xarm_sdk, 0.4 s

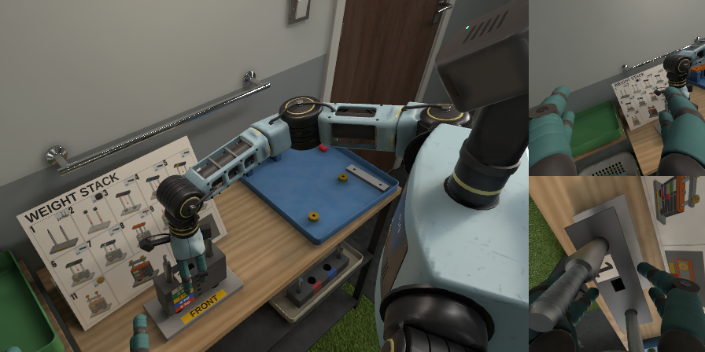R 505 0 124, 0 0 -100, 66 -75 0, 67, tips 18 -51 131, 19 33 131, -19 51 131, -19 -32 131. L 444 323 416, 77 -63 -7, -62 -72 -32, 112, tips 19 66 131, 19 -66 131, -19 -66 131, -19 66 131. Base. Camera 190 451 871, 24 -71 -66, -94 -34 3
right.set_servo_cartesian([505.4, 0.2, 124.4, 179.9, -0.2, 41.0])
right.set_gripper_position(511)
right.move_thumb(18.4, -50.7, 131.0)
right.move_index(18.6, 32.7, 131.2)
right.move_middle(-18.6, 51.3, 131.1)
right.move_ring(-18.6, -32.4, 131.3)
left.set_servo_cartesian([443.7, 322.6, 415.9, -102.9, -71.1, -117.0])
left.set_gripper_position(850)
left.move_thumb(18.5, 66.1, 131.0)
left.move_index(18.6, -66.1, 131.0)
left.move_middle(-18.6, -66.1, 131.0)
left.move_ring(-18.6, 66.2, 131.0)
base.move(0.0, 0.0, 0.0)

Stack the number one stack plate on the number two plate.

right.set_servo_cartesian([505.9, -0.3, 140.4, 179.9, -0.2, 41.0])
right.set_gripper_position(328)
right.move_thumb(18.4, -38.0, 131.2)
right.move_index(18.6, 19.5, 130.9)
right.move_middle(-18.6, 38.3, 131.0)
right.move_ring(-18.6, -19.4, 131.0)
left.set_servo_cartesian([443.6, 322.5, 416.1, -102.9, -71.0, -117.0])
base.move(0.0, 0.2, 0.0)
